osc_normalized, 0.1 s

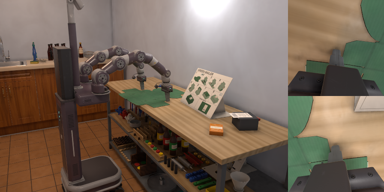R 611 -212 13, 11 0 -99, 0 -100 0, 0. L 611 215 15, 12 1 -99, 1 -100 -1, 0. Base. Camera -478 -1796 602, 46 84 -28, 88 -48 -1

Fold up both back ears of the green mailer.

[-0.003, 0.001, -0.002, 0.000, 0.000, 0.000, 1.00, -0.003, -0.002, -0.009, 0.000, 0.000, 0.000, 1.00, 0.000, 0.000, 0.000]
